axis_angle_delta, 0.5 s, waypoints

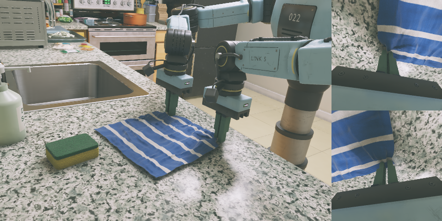R 443 -39 928, 1 -2 -100, 40 -92 2, 7. L 360 135 928, 0 1 -100, 41 -91 0, 3. Camera 684 697 1255, -27 -88 -39, -96 26 8

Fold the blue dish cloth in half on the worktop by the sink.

right position: -0.4 0.9 1.2; rotation: 0.87 0.46 0.21 1.0; gripper: 0.7
left position: 0.1 0.2 1.2; rotation: -0.98 0.20 0.05 0.1; gripper: 0.6
